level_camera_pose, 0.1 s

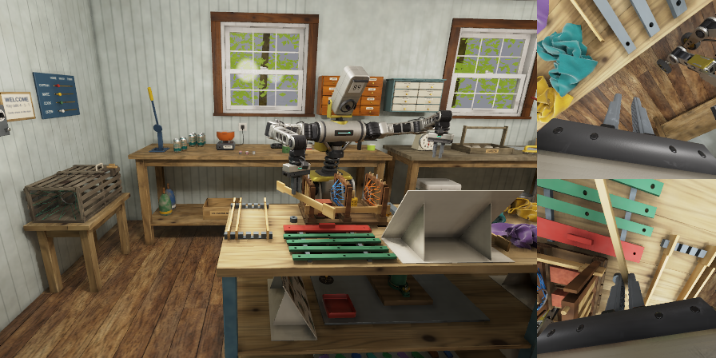R 121 400 1181, 0 100 0, -87 0 -50, 8. L 916 311 1548, 0 100 0, -69 0 72, 19. Base. Camera 1403, 0 28 96, 100 -1 0
R530600545500600500413500450008 L729578637500600500431500572019 B500500500

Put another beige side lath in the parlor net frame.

R539593548500600500425500434000
